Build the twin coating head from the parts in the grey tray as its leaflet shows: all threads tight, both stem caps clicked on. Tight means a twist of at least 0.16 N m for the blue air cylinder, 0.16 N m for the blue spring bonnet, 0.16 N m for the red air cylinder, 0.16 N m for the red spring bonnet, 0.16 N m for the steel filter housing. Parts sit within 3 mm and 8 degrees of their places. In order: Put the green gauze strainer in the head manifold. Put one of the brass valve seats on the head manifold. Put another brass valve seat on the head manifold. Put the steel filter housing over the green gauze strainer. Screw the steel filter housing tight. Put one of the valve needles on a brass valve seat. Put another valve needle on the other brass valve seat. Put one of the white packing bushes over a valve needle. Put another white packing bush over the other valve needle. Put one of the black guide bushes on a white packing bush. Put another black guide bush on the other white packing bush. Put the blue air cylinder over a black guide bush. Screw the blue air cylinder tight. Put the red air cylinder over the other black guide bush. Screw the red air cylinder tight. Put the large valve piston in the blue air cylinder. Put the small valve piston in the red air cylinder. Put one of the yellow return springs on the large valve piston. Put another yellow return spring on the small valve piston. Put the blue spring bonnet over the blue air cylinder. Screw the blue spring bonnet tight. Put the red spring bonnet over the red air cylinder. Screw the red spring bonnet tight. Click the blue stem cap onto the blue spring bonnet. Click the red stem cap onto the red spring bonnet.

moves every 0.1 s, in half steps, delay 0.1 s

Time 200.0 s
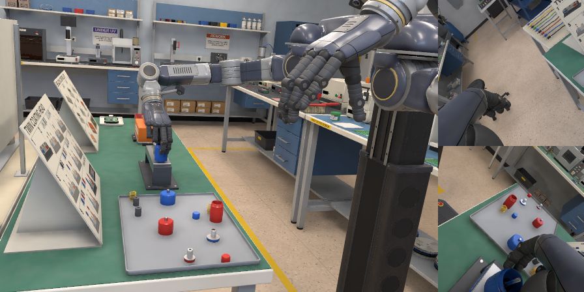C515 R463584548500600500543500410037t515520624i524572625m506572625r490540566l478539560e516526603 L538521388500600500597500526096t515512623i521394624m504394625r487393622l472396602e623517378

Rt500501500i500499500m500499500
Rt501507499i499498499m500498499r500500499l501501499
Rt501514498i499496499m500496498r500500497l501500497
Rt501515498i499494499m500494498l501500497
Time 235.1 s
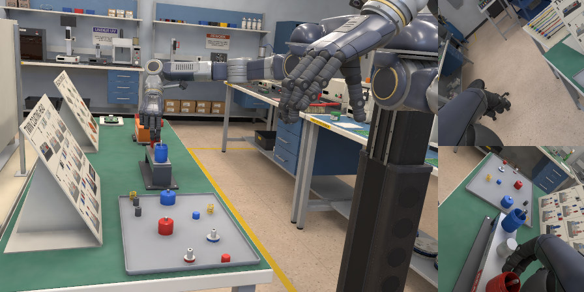C515 R453583583500600501497501400026t514524624i524565625m507565625r490540560l479539554e523525609 L538521388500600500597500526096t515512623i521394624m504394625r487393622l472396602e622518378

R504500501500604500500e595500545
R504500501498598502500t503513497l500501499e581484535
R504500501498592502500m500493497r499501499l500501499e559454526
R504500499500578500500
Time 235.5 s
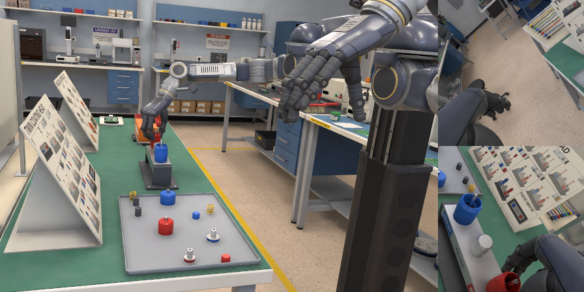C515 R453583583500600500429500429026t514524624i524565626m506565625r490541557l479540552e543524619 L538521388500600500597500526096t515512623i521394624m504394625r487393622l472396602e622518378

R504500499500564500500e512432508
R504502499500560500500t504513497r500501499l500501499
R506500499500558500500e482420491
R506500499500556500500
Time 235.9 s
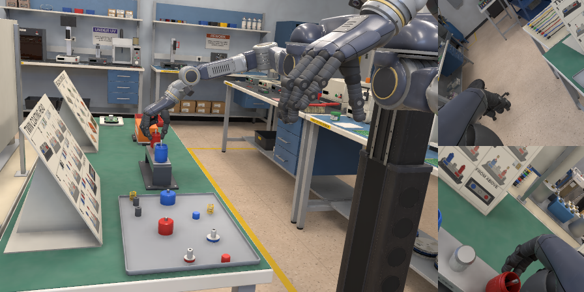C515 R453583583500600500404500471026t514524624i524565626m506565625r490542556l478542551e547510621 L538521388500600500597500526096t515512623i521394624m504394625r487393622l472396602e622518378

R506502499500554500500e473452484
R506502499500552500500
R506500497502558498500
R506502497502576498500
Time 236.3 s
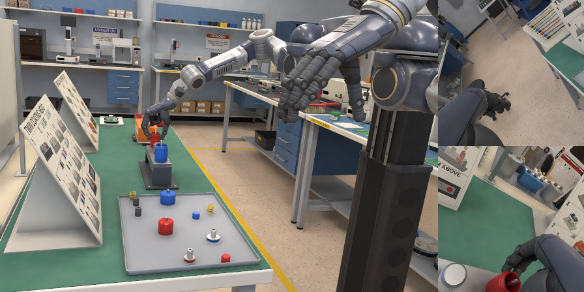C515 R453583583500600500401500511026t515525624i524566626m506565625r490542556l478542551e542500619 L538521388500600500597500526096t515512623i521394624m504394625r487393622l472396602e622518378

R504502497500592500500e437518476
R504500497500600500500
R504500497502604500500e411524452
R504500497502606500500
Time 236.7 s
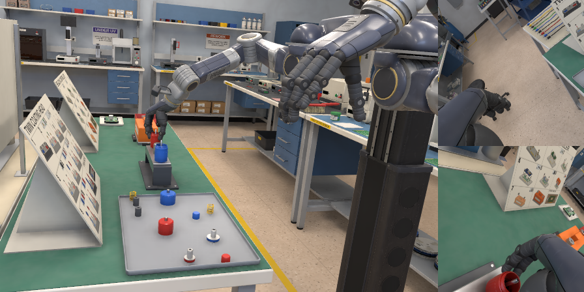C515 R453583583499600499430500571026t515525624i524565626m506565625r490542556l478542551e531504615 L538521388500600500597500526096t515512623i521394624m504394625r487393622l472396602e622518378

R502500498502608498500e419530443
R502500498500608498500
R501500496502604498500e435532440
R501500496502584498500
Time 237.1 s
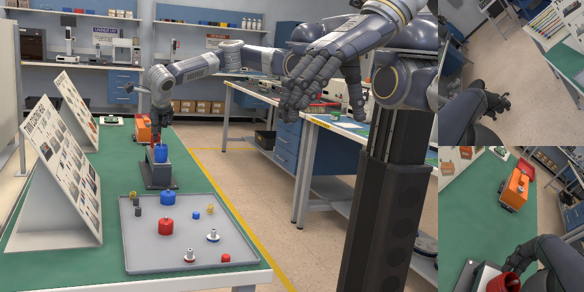C515 R454583583499600500502500600026t515524624i524565626m506565625r490542556l478542551e515511603 L538521388500600500597500526096t515512623i521394624m504394625r487393622l472396602e622518378

R501500496500562498500t503510498i499493498m500495499r500501500
R502500498500536500500t501503499i500498499m500498499
R502500498500514500500t500499500i500501500m500501500r500499500
R502500498500502500500t500498500i500502500m500502500r500499500
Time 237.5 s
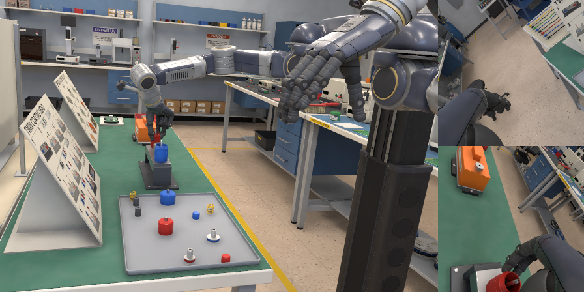C515 R454583583500600500540500592027t514524624i524566626m506565625r490543556l478542551e508516596 L538521388500600500597500526096t515512623i521394624m504394625r487393622l472396602e622518378

R502500498500496500500t500497500i500503500m500503500
Rt500495500i500504500m500504500
R502498500500492500500t500497500i499508499m500507499r500500503l500498504
R502498500500474500500i499506500m500506500r500499503l500499503e508484511
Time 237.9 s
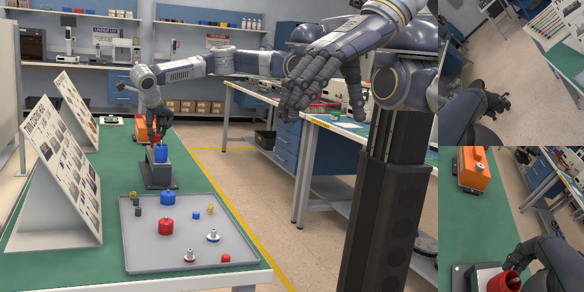C515 R453583583500600500538500592036t514520624i524570626m506570625r490542556l478542551e508516596 L538521388500600500597500526096t515512623i521394624m504394625r487393622l472396602e622518378

R502498502500454500500t501500500i499503500m500503500r500499507l501498506
R503498504500428500500l501500503
R502498502500406500500i500499500l500500503e549470548
R504500501500396500500r500500502l500500502
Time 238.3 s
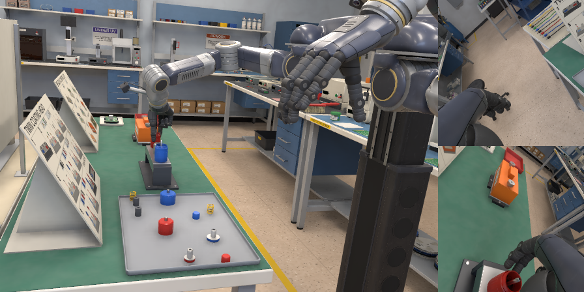C515 R453583583500600500496500600041t515519624i523575626m506574625r490540563l479540557e512512601 L538521388500600500597500526096t515512623i521394624m504394625r487393622l472396602e622518378

R502500502500396500500r500500502e568468551
R502500500498396500500r500500502
R502498500498396500500l501500501e583476547
R502498502498398500500
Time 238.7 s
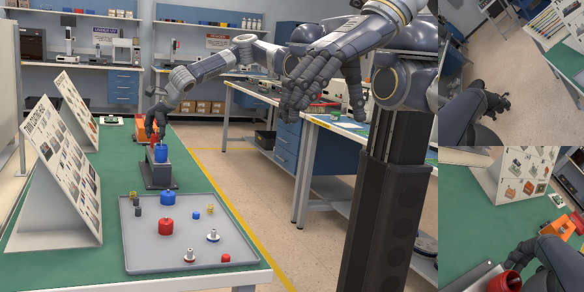C515 R454583583501600500426500567040t515519624i524575626m506574625r490540565l478540558e527506612 L538521388500600500597500526096t515512623i521394624m504394625r487393622l472396602e622518378

R502500502498404500500e563470524
R500498502498420502500e540458509
R500496502498438502500
R500498500498448500500
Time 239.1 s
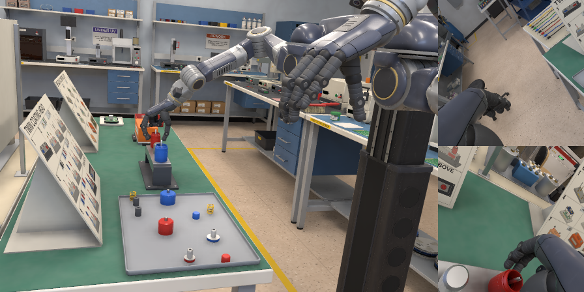C515 R454584583501600501400500508040t515519624i524575626m506574625r490541566l479540559e540499618 L538521388500600500597500526096t515512623i521394624m504394625r487393622l472396602e622518378

R498498502498452500500
R499498504500450502500e523548516
R500498502500446502500e530584521
R502498502500446500500
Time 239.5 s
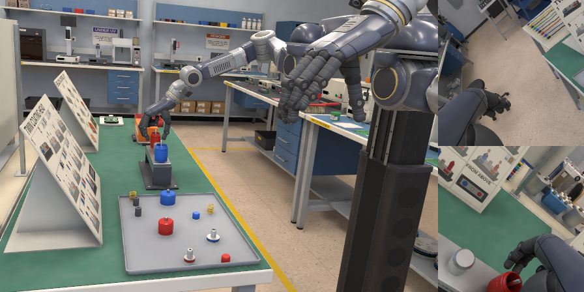C515 R453583583500600501404500471040t515519624i524575626m506574625r490541566l479540559e544501620 L538521388500600500597500526096t515512623i521394624m504394625r487393622l472396602e622518378

R502498502500444500500
R502500500500434500500
R502500498500418500500e461554484
R502500500500406500500
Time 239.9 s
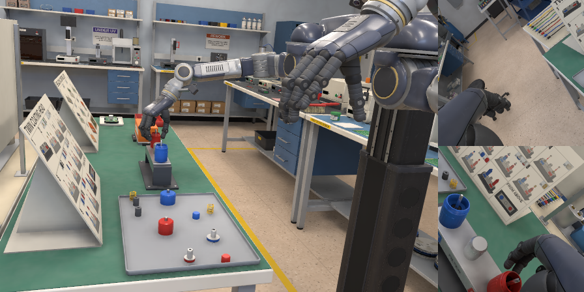C515 R454583583501600500428501431040t515519624i524575626m506574625r490541566l479540559e545518621 L538521388500600500597500526096t515512623i521394624m504394625r487393622l472396602e622518378

R500498500500400502500e417524464
R502500500500396500500
R502500502500394500500e392494437
R502498500500404500500
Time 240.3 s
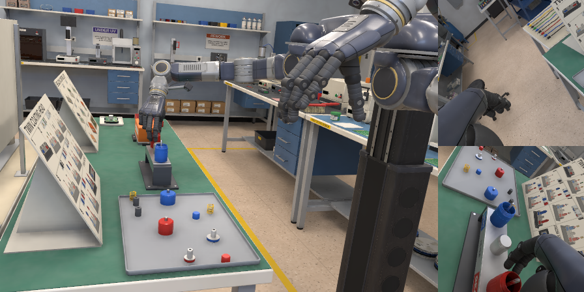C515 R454584583500600499495499400040t515519624i524574626m506574625r490541566l479540559e529524613 L538521388500600500597500526096t515512623i521394624m504394625r487393622l472396602e622518378

R502496500502424500500
R502496502504450499500
R502498502502476500500
hold
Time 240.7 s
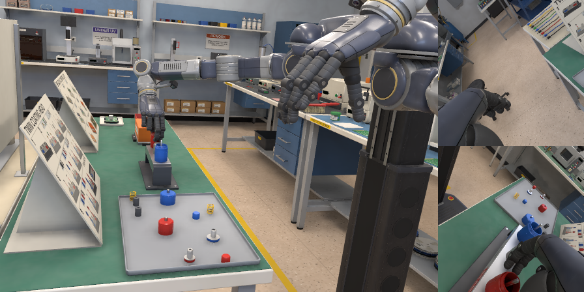C515 R453583583500600499543499409040t515519624i524574626m506574625r490541566l479540559e514523602 L537521388500600500597500526096t515512623i521394624m504394625r487393622l472396602e622518378

R502500502502500500500
hold
Rt500504501i500494500m500496501
hold
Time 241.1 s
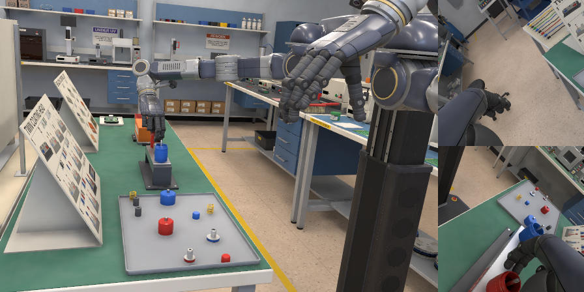C515 R453583583500600500543500410040t515520624i524574626m506574625r490541566l479540559e513522601 L538521388500600500597500526096t515512623i521394624m504394625r487393622l472396602e622518378

Rt500504500i500494500m500495500
Rt500505500i500494500m500494500
Rt500501500i500494500m500494500
Ri500499500m500494500
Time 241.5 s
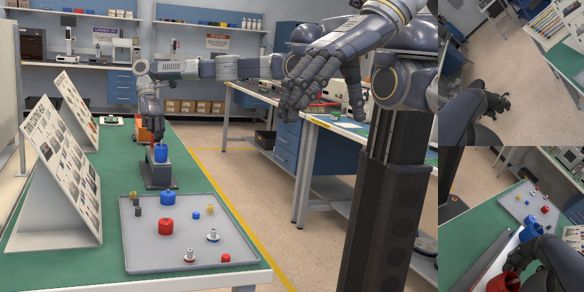C515 R453583583500600500543500410029t515523625i524567626m506567626r490541566l479540559e513522601 L538521388500600500597500526096t515512623i521394624m504394625r487393622l472396602e622518378

Rt500505499i500497499m500498499
Rt501511498i499495499m500497498r500500498l500500499
Rt501513497i499494498m500496497r500500497l500500497
hold
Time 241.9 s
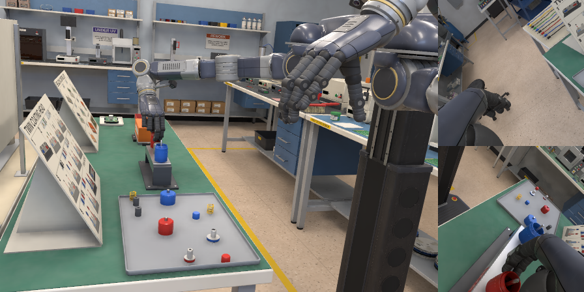C515 R453583583500600500543500410027t515524625i524566626m506566626r490541565l479540558e513522601 L538521388500600500597500526096t515512623i521394624m504394625r487393622l472396602e622518378

R504498499500510500500t500512497i499493498m500494498r500500497l501500498
R504498499500530502500r500500497l501501498e527498528
R502498502500556502500t501512497l500501498
R502498502500584500500t502513497r500500497l500500498e579508559
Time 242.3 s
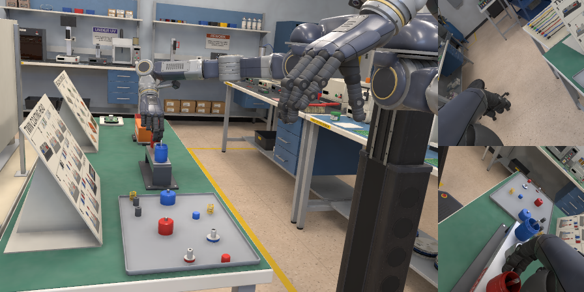C515 R453583583500600501529501404026t514525624i524565625m506566625r490540561l479540555e516522603 L537521388500600500597500526096t515512623i521394624m504394625r487393622l472396602e622518378

R502498502500600500500t503514497i499492498m500493498l500500498
R502498502500606502500t503516497r500501497l500500498e603498557
R502498502500606502500t504516496m500492497l500501498
R502498500498600502500e577468534
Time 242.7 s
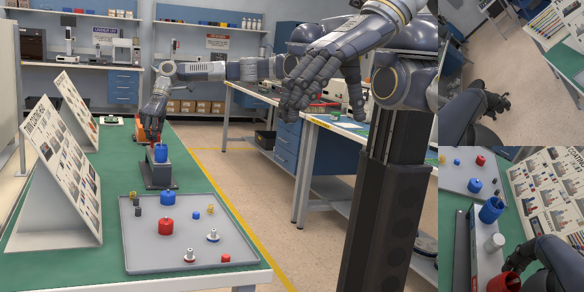C515 R453583583500600501457501410026t514525624i524565625m507566626r490541558l479540552e534523616 L538521388500600500597500526096t515512623i521394624m504394625r487393622l472396602e622518378

R502498500498590502500t504515496i498491498m499492497r499501499l500501499e550440522
R504498499500574500500
R504500499500560500500
R504500499500556500500r500501499e488416490
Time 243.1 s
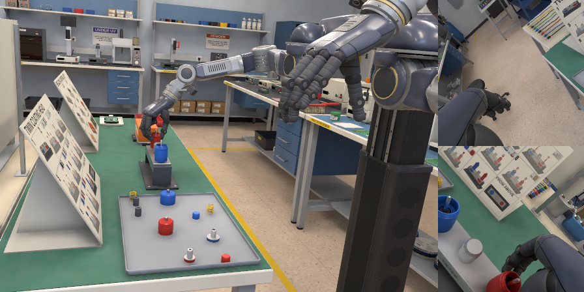C515 R453583583500600500412500452026t514525624i524565626m506566625r490542557l478542551e546513621 L538521388500600500597500526096t515512623i521394624m504394625r487393622l472396602e622518378

R504500499502554500500
R504500499502550500500e472440480
R504500499500550500500
R504500499500550500500
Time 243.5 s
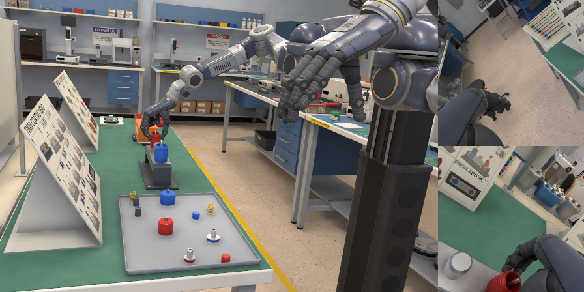C515 R453583583500600500401500489026t514526624i524565626m506566625r490543556l478542551e542497618 L537521388500600500597500526096t515512623i521394624m504394625r487393622l472396602e622518378

R504500499502550500500
R504500499502566500500
R502500500502584500500t505515496
R502500500502596500500e430526471
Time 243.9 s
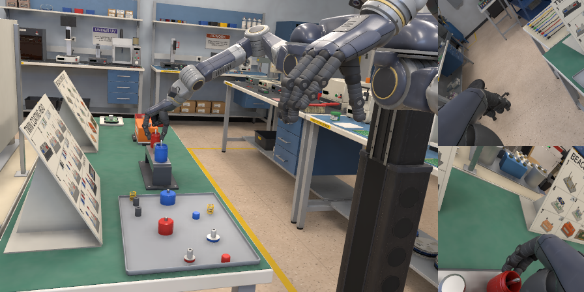C515 R453583583500600499406500534025t514526624i524566626m506566625r490543556l478542551e538497617 L538521388500600500597500526096t515512623i521394624m504394625r487393622l472396602e622518378

R502500500502604500500
R502500500502608500500e412524448
R502498498502608498500
R502498498502606498500e425534442
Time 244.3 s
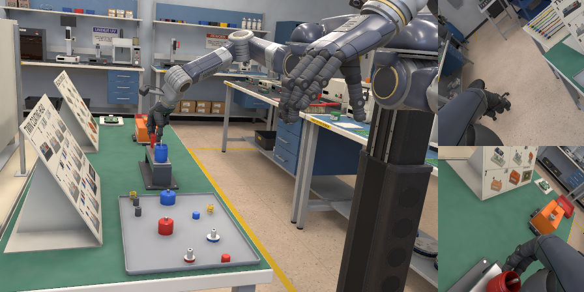C515 R454584583499600499456500590026t516525624i524566626m506566625r490543556l478542551e523503609 L538521388500600500597500526096t515512623i521394624m504394625r487393622l472396602e622518378

R502498500502606498500
R502498500502592500500e446530446
R502498500502572500500t502515497m500493498
R502498500500546498500t501507499i499496499m500497499
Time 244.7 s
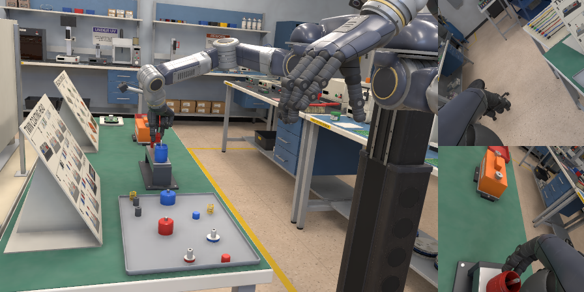C515 R454584583499600500526500597026t516525624i524566626m506566625r490543556l478542551e510510598 L538521388500600500597500526096t515512623i521394624m504394625r487393622l472396602e622518378

R500498500500522498500t500499500i500501500m500500499
Rt500498500i500502500m500502500
R502500500500498500500t501497500i500503500m500502500
R502500500500496500500t501496500i500503500m500503500
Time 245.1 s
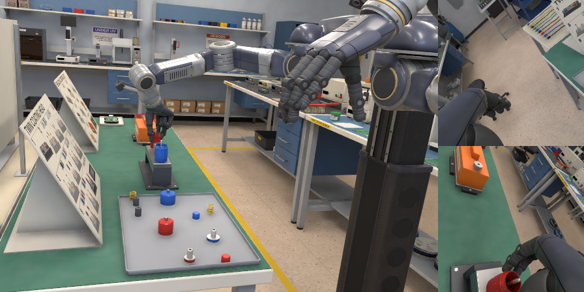C515 R453584583500600500541500591030t515523625i524568626m506568625r490543556l478542551e507512595 L538521388500600500597500526096t515512623i521394624m504394625r487393622l472396602e622518378

R502498500500494500500t500495500i500508500m500506500r500499502l500499502
R502498502500482500500t500497500i500506500r500497503l501498503
R502498502500464500500t499499500i500503499r500498506l501498505
R502500502500438500500r500499504l500499503e527474530
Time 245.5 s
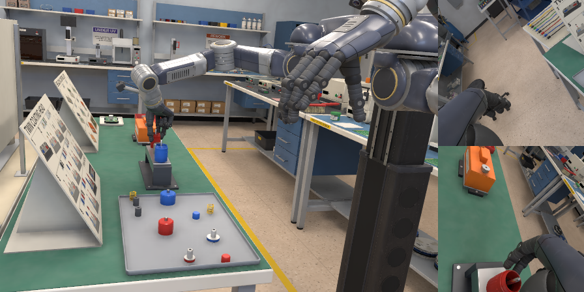C515 R453584583500600500531500595041t516519625i524575626m506574626r490540559l479540553e508512596 L538521388500600500597500526096t515512623i521394624m504394625r487393622l472396602e622518378

R502500502500412500500l500500502
R502498502500398500500m501500500r500500502l500500502e558464553
R502498502498396500500r500500502e566462552
R502498500498396500500r500500502l500500502
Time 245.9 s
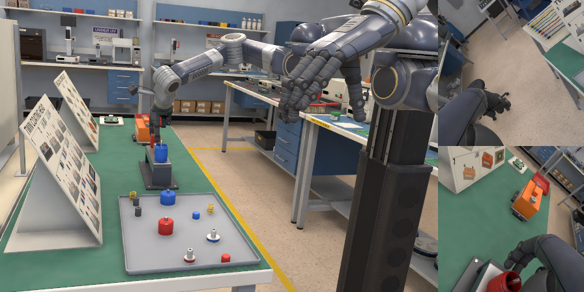C515 R453584583500600500465500594040t515519625i524574625m506574626r490540563l478539557e516506604 L538521388500600500597500526096t515512623i521394624m504394625r487393622l472396602e622518378

R502500500498396500500r500500502l500500502e579478549
R502500500498398502500r500500502
R502498502498404502500l501500501e570478531
R502498502498414500500e547468514
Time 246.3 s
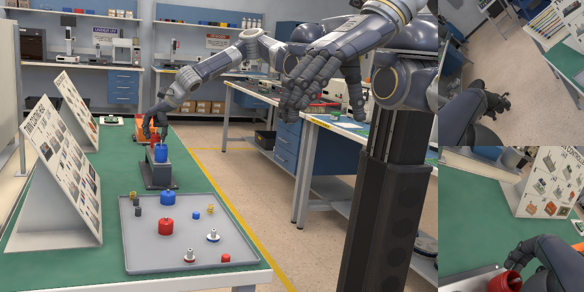C515 R454584583501600500410500543040t515519625i524574625m507574626r490540565l478539559e533500615 L538521388500600500597500526096t515512623i521394624m504394625r487393622l472396602e622518378

R500498502498432500500e525462502
R500498502498448502500
R498496502498454502500
R500498502500454500500e518524513
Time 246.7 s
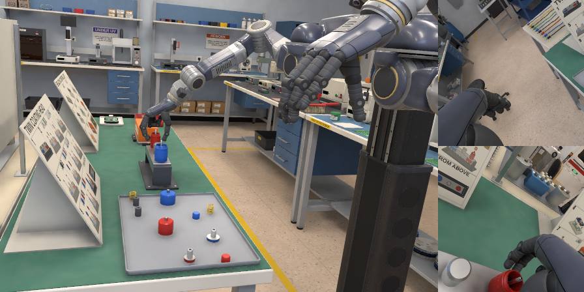C515 R454584583501600500400501495040t515519625i524574625m507574626r490540566l479539559e540494616 L538521388500600500597500526096t515512623i521394624m504394625r487393622l472396602e622518378

R500498502500452500500e531570525
R500498502500448500500e537608528
R500498502500444502500e525616516
R502498500500442502500e513612502
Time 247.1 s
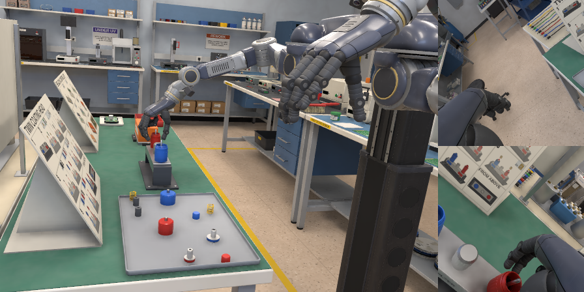C515 R453583583500600500409500459040t515519625i524574625m507574626r490540566l479539559e545507621 L538521388500600500597500526096t515512623i521394624m504394625r487393622l472396602e622518378

R502500500500430500500e485604486
R502500500500414500500
R502500500500402500500
R502500500500396500500
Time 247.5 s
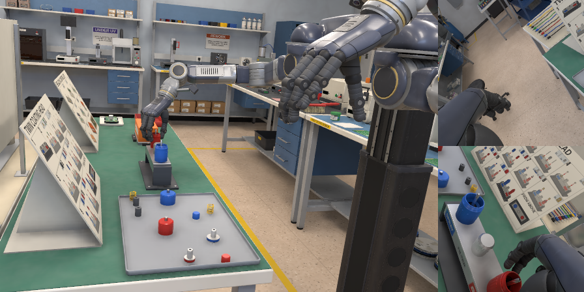C515 R454584583500600500445500417040t515519625i524574625m507574626r490540566l479539559e543528619 L538521388500600500597500526096t515512623i521394624m504394625r487393622l472396602e622518378

R502500500502394500500e398484450
R502498500502394500500e390466440
R500494500502408500500
R502496500502430500500
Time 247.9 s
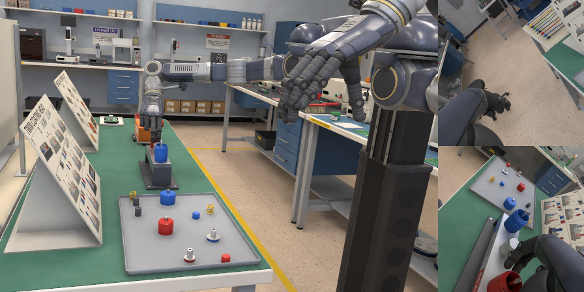C515 R454584583500600499519499402040t515519625i524574625m507574626r490540566l479539559e523526609 L537521388500600500597500526096t515512623i521394624m504394625r487393622l472396602e622518378

R502498502502460500500
R503498504502484500500
hold
R502498502
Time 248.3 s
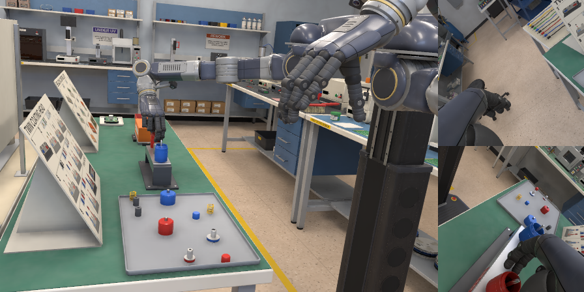C515 R454584583500600500544500410040t515519625i524574625m507574626r490540566l479539559e513524601 L538521388500600500597500526096t515512623i521394624m504394625r487393622l472396602e622518378

Rt500502500i500499500m500498500
Rt500506500i500496500m500494500
hold
Rt500505500i500496500m500494500
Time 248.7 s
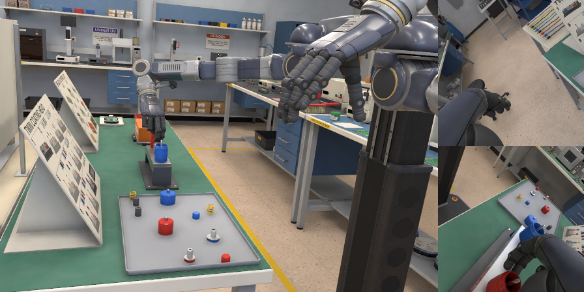C515 R454584583500600500543500410034t515523625i524572625m507570626r490540566l479539559e513524601 L538521388500600500597500526096t515512623i521394624m504394625r487393622l472396602e622518378

Rt500500499i500496500m500494500
Rt500499500i500496501m500494500
Ri500496500m500500499
Ri500495500
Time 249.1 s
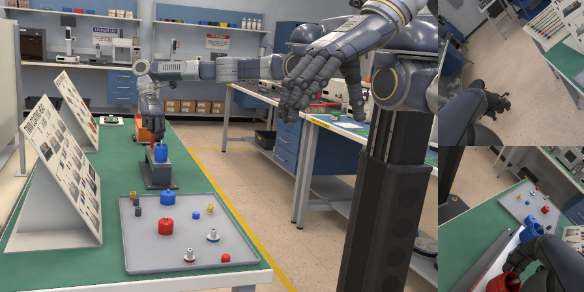C515 R454583583500600500543500410029t515523624i524567626m507566626r490540566l479539559e513524601 L538521388500600500597500526096t515512623i521394624m504394625r487393622l472396602e622518378

Ri500493500
Rt500506499i499497499m499495499
Rt501510498i499496498m499493499r500500497l500500498
Rt501513497i499494497m500492498
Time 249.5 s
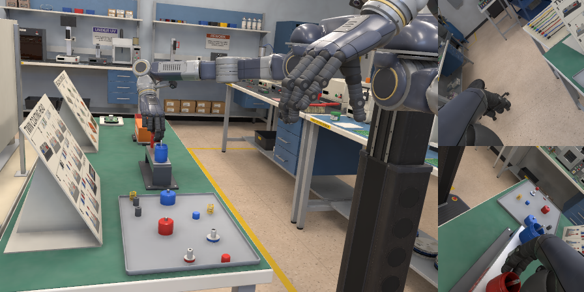C515 R454583583500600500543500410027t515523625i524565626m506566625r490540566l479539559e513524601 L538521388500600500597500526096t515512623i521394624m504394625r487393622l472396602e622518378

Rt501510498i499494498m500494498r500500497l501500497
R500498500500516500500r500500497e512496510
R502498502500538500500l501501498
R502500502500566502500t500511498m500494498r500500497l500500498
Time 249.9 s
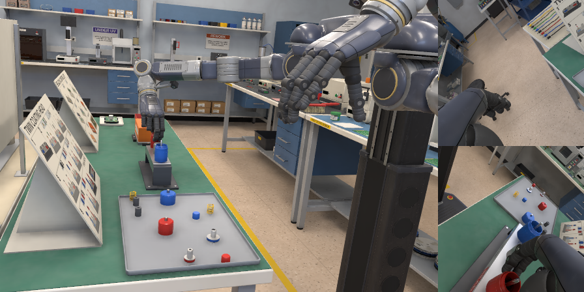C515 R453584583500600500536500407026t515524624i524565625m506565625r490540562l479539556e514524602 L538521388500600500597500526096t515512623i521394624m504394625r487393622l472396602e622518378

R502500502500592502500t501512497i499493498m500493497l500500498e586514564
R502500502500604500500t501514496m500492497r500501497l500500498
R502500502500606500500l500501498e602504551
R502498502498602502500t502514497r500501498l500501498
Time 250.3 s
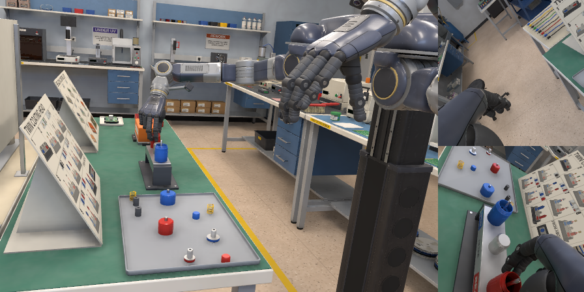C515 R453584583501600501470501405026t514525624i524565625m507565625r490540559l479540553e531526614 L538521388500600500597500526096t515512623i521394624m504394625r487393622l472396602e622518378

R502498502498596502500l500501498e570472531
R502498500498586502500r500501499e546444522
R504500499500574500500
R504500501500564500500t501512498m499493498r499501499l500501499
